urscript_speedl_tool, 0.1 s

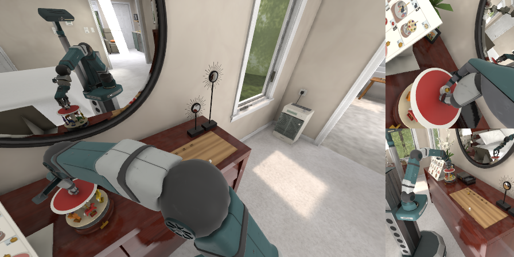R -430 477 271, 0 100 0, -92 0 39, 10, tips 15 29 124, 15 64 126, 7 45 63. Base. Camera 675, 0 60 80, 100 0 0

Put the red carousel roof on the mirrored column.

speedl(in_tool([0.000, 0.000, 0.000, 0.00, 0.00, 0.00]), a=5)
rq_move(220)
set_thumb([0.001, -0.020, 0.001])
set_index([0.001, 0.020, 0.001])
set_middle([0.000, 0.000, 0.009])
set_base([0.000, 0.000, 0.00])
